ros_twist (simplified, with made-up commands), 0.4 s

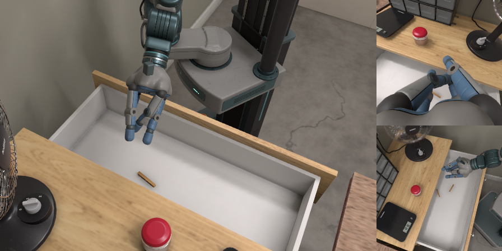R 475 286 123, 58 59 -56, 32 -80 -51, 0, tips 0 24 144, 25 0 168, 0 34 166, -25 0 168. Camera 670 752 799, -36 -50 -79, -85 53 5

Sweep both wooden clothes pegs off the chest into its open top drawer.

finished: true
